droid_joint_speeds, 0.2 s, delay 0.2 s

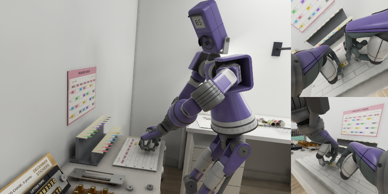R joints 43 21 -79 101 -45 -43 110, 403 135 38, 35 60 -72, 87 8 49, 0, tips 21 44 80, 18 48 125, 6 43 74, -10 40 66. L joints 95 55 -124 120 5 -53 96, 417 184 18, 6 3 -100, -98 18 -5, 0, tips 18 -34 106, 19 -56 108, 7 -44 69, -10 -41 61. Torso joints 476. Base. Camera 520 1203 519, -7 -98 -21, -100 6 8

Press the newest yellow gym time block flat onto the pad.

[-0.04, -0.12, 0.02, -0.19, -0.11, 0.07, 0.07, 1.00, 0.000, 0.000, 0.000, 0.000, 0.000, 0.000, 0.000, 0.000, 0.000, 0.000, 0.000, 0.000, -0.06, -0.02, 0.00, -0.09, -0.07, 0.08, 0.00, 1.00, 0.000, 0.000, 0.000, 0.000, 0.000, 0.000, 0.000, 0.000, 0.000, 0.000, 0.000, 0.000, 0.000, 0.000, 0.000, 0.00]
